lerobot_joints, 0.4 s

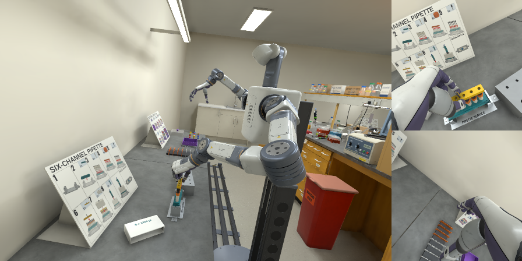R joints 82 103 -51 129 -86 80 -151, 376 -409 462, 0 0 -100, 100 0 0, 96, tips 15 -12 123, 21 106 124, 4 106 125, -13 107 122, -28 104 102. L joints 41 66 -72 127 28 -50 77, 444 188 144, -1 -29 -96, -100 5 0, 5, tips 16 -32 125, 16 -58 126, 7 -45 63, -10 -43 56, -22 -42 51. Torso joints 805. Base. Camera 434 1026 565, -4 -98 -22, -99 2 12
{"right_j1.pos": 82.1, "right_j2.pos": 102.8, "right_j3.pos": -50.9, "right_j4.pos": 129.0, "right_j5.pos": -86.1, "right_j6.pos": 80.4, "right_j7.pos": -150.9, "right_grip.pos": 100, "right_thumb_x.pos": 14.9, "right_thumb_y.pos": -12.0, "right_thumb_z.pos": 123.1, "right_index_x.pos": 21.1, "right_index_y.pos": 105.6, "right_index_z.pos": 124.2, "right_middle_x.pos": 3.9, "right_middle_y.pos": 106.3, "right_middle_z.pos": 125.3, "right_ring_x.pos": -12.6, "right_ring_y.pos": 106.7, "right_ring_z.pos": 121.6, "right_little_x.pos": -28.2, "right_little_y.pos": 104.4, "right_little_z.pos": 102.2, "left_j1.pos": 41.1, "left_j2.pos": 66.5, "left_j3.pos": -72.1, "left_j4.pos": 127.4, "left_j5.pos": 27.9, "left_j6.pos": -49.9, "left_j7.pos": 77.4, "left_grip.pos": 5, "left_thumb_x.pos": 15.7, "left_thumb_y.pos": -31.9, "left_thumb_z.pos": 124.6, "left_index_x.pos": 15.7, "left_index_y.pos": -58.2, "left_index_z.pos": 125.8, "left_middle_x.pos": 6.6, "left_middle_y.pos": -45.2, "left_middle_z.pos": 63.0, "left_ring_x.pos": -9.9, "left_ring_y.pos": -43.3, "left_ring_z.pos": 56.1, "left_little_x.pos": -21.6, "left_little_y.pos": -41.5, "left_little_z.pos": 51.1, "t1.pos": 805.3, "forward.pos": 0.0, "left.pos": 0.0, "turn_left.pos": 0.0}

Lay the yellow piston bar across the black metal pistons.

{"right_j1.pos": 82.1, "right_j2.pos": 102.8, "right_j3.pos": -50.9, "right_j4.pos": 129.0, "right_j5.pos": -86.1, "right_j6.pos": 80.4, "right_j7.pos": -150.9, "right_grip.pos": 100, "right_thumb_x.pos": 14.9, "right_thumb_y.pos": -12.0, "right_thumb_z.pos": 123.1, "right_index_x.pos": 21.1, "right_index_y.pos": 105.6, "right_index_z.pos": 124.3, "right_middle_x.pos": 3.9, "right_middle_y.pos": 106.3, "right_middle_z.pos": 125.3, "right_ring_x.pos": -12.6, "right_ring_y.pos": 106.7, "right_ring_z.pos": 121.6, "right_little_x.pos": -28.2, "right_little_y.pos": 104.3, "right_little_z.pos": 102.2, "left_j1.pos": 39.2, "left_j2.pos": 66.1, "left_j3.pos": -72.1, "left_j4.pos": 126.5, "left_j5.pos": 24.6, "left_j6.pos": -48.3, "left_j7.pos": 79.2, "left_grip.pos": 0, "left_thumb_x.pos": 16.5, "left_thumb_y.pos": -40.7, "left_thumb_z.pos": 122.3, "left_index_x.pos": 16.7, "left_index_y.pos": -49.0, "left_index_z.pos": 122.9, "left_middle_x.pos": 6.6, "left_middle_y.pos": -45.2, "left_middle_z.pos": 62.9, "left_ring_x.pos": -10.2, "left_ring_y.pos": -42.9, "left_ring_z.pos": 56.5, "left_little_x.pos": -21.1, "left_little_y.pos": -41.5, "left_little_z.pos": 51.5, "t1.pos": 805.3, "forward.pos": 0.0, "left.pos": 0.0, "turn_left.pos": 0.0}
